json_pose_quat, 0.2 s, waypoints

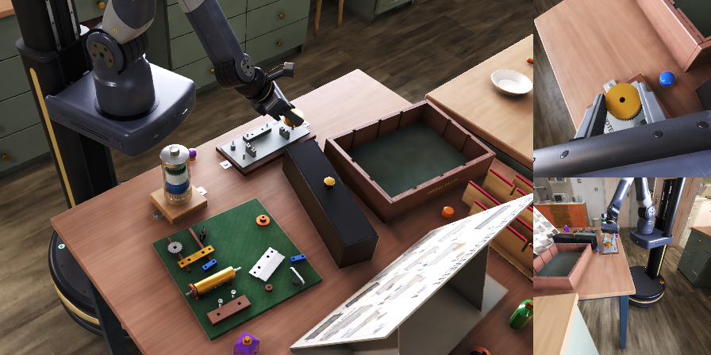R 466 145 907, 43 55 -72, 78 -62 0, 43. Base. Camera 885 -810 1745, -31 62 -72, 87 50 5
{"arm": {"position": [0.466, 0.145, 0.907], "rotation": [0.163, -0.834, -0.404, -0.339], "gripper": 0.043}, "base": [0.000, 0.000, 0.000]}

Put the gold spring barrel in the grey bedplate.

{"arm": {"position": [0.465, 0.147, 0.904], "rotation": [0.162, -0.834, -0.404, -0.338], "gripper": 0.033}}
